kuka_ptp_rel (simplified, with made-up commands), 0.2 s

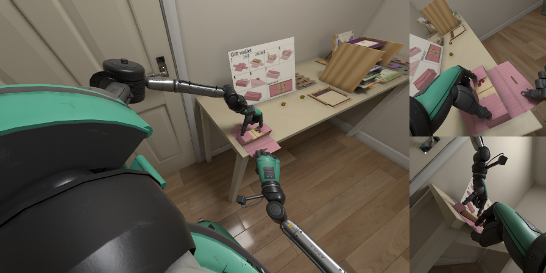R joints 40 21 -86 91 -73 -37 111, 457 145 7, 64 48 -60, 43 43 79, 6, tips 15 32 124, 16 62 125, 6 44 75, -9 40 66, -22 39 60. L joints 86 63 -102 95 83 -32 18, 546 235 43, -7 -17 -98, -94 35 0, 64, tips 16 6 125, 15 -101 125, 6 -44 74, -10 -40 66, -22 -39 60. Torso joints 264. Base. Head 45 45. Camera 102 57 514, 43 50 -75, 70 -71 -7

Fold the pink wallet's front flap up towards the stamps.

R: GRIP(6.3)
L: PTP_REL {A1 -0.02, A2 0.16, A3 0.04, A4 0.10, A5 0.06, A6 -0.03, A7 -0.11}
L: GRIP(63.9)
